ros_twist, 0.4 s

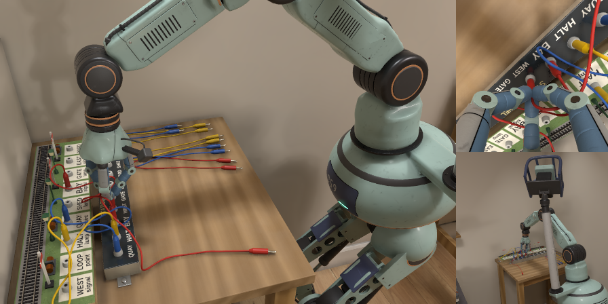R 589 44 79, 7 1 -100, 95 29 7, 1, tips 0 -8 145, 7 4 144, -8 4 145. Base. Camera 557 744 612, -24 -80 -55, -96 29 0

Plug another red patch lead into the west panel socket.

twist: {linear: {x: -0.001, y: -0.001, z: 0.024}, angular: {x: 0.00, y: 0.00, z: 0.00}}
gripper: {position: 0.000}
thumb: {thumb_x: 0.000, thumb_y: -0.007, thumb_z: 0.002}
index: {index_x: 0.008, index_y: 0.006, index_z: 0.005}
middle: {middle_x: -0.009, middle_y: 0.006, middle_z: 0.003}
cmd_vel: {linear: {x: 0.000, y: 0.000}, angular: {z: 0.000}}
